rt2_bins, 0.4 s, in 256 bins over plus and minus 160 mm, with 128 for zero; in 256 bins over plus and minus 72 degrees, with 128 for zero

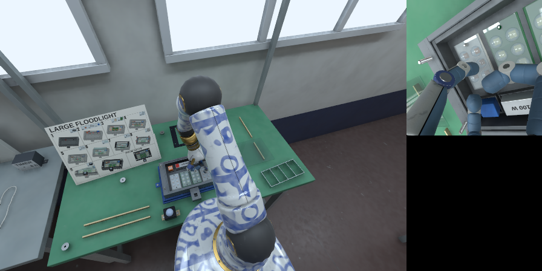R 397 5 856, -37 -22 -90, 78 46 -43, 10, tips 0 -1 147, 16 10 108, -16 9 108. Base. Camera 11 129 1605, 61 -19 -77, -29 -96 0

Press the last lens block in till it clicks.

0 128 129 153 128 128 128 237 128 129 128 128 128 128 128 128 128 128 128 128
